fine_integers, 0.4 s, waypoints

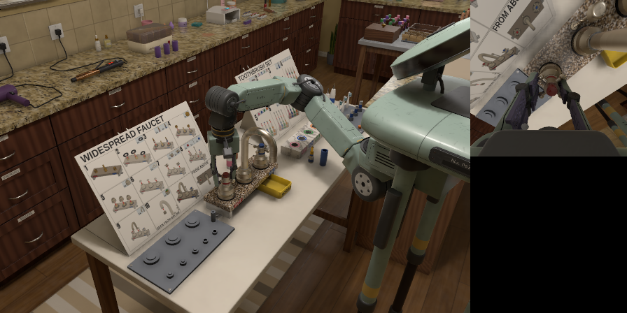R 543 311 979, -1 -1 -100, -50 -86 1, 37. Base. Camera -210 918 1664, 64 -55 -54, -65 -76 0
54252,31064,97897,30266,-8154,-84,3689,0,0,0

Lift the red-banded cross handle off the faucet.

55550,30526,102643,30283,-8172,-70,2618,8,3,0
